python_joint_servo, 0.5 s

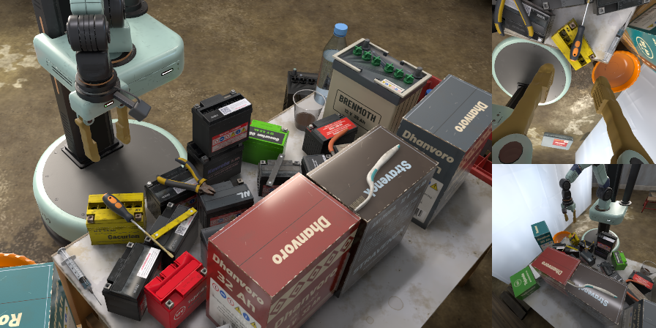R joints 35 17 107 0 56 -37, 285 -155 267, -1 1 -100, 3 -100 -1, 50. Torso joints 349. Camera 898 -480 915, -46 52 -72, 70 71 7
arm.servo_j([0.605, 0.292, 1.875, 0.001, 0.983, -0.638])
arm.gripper.move(0.050)
torso.move(0.349)

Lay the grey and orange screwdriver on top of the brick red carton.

arm.servo_j([0.586, 0.571, 1.931, -0.001, 0.640, -0.633])
